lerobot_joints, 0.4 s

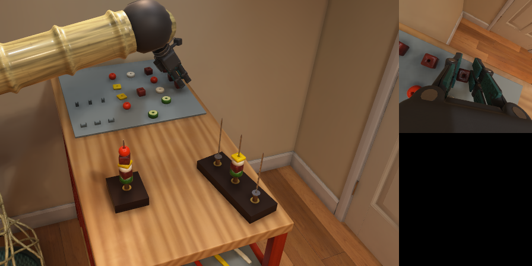R joints 102 4 61 85 71 56 86, 858 196 51, 52 6 -85, 11 -99 0, 26. Torso joints 631. Base. Camera 305 -1060 803, 37 72 -59, 91 -42 5
{"j1.pos": 102.2, "j2.pos": 4.0, "j3.pos": 61.0, "j4.pos": 84.7, "j5.pos": 71.1, "j6.pos": 56.3, "j7.pos": 85.8, "grip.pos": 23, "t1.pos": 631.0, "forward.pos": 0.0, "left.pos": 0.0, "turn_left.pos": 0.0}

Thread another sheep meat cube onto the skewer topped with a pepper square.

{"j1.pos": 107.4, "j2.pos": 11.8, "j3.pos": 61.6, "j4.pos": 92.6, "j5.pos": 73.5, "j6.pos": 56.9, "j7.pos": 82.9, "grip.pos": 20, "t1.pos": 631.0, "forward.pos": 0.0, "left.pos": 0.0, "turn_left.pos": 0.0}
